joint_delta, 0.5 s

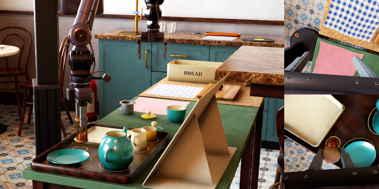R joints 5 104 -114 97 18 8 80, -31 -581 103, 0 1 -100, 12 -99 -1, 41. L joints 92 31 -115 109 -66 -6 55, 401 104 203, 0 0 -100, 93 -37 0, 110. Torso joints 899. Base. Camera -216 -2091 557, 24 94 -23, 97 -25 1

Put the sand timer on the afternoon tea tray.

R500442478442526494523461 B500500500
